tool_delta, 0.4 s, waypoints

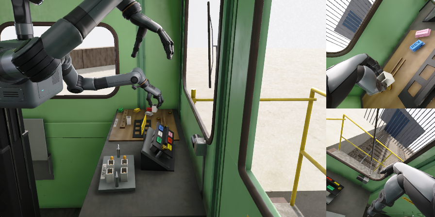R -37 121 947, 0 100 0, 100 0 -6, 96, tips 17 -13 122, 29 106 123, 6 107 125, -18 107 121. L -45 517 1629, 3 98 21, -99 0 16, 21, tips 17 -27 124, 25 -64 125, 6 -65 125, -13 -42 57. Base. Camera 639, 0 31 95, 100 -1 0

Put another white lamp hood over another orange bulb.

R500500500500500500500 L586505444498501494485t502483495i499509497m500507497r500499499 B500500500
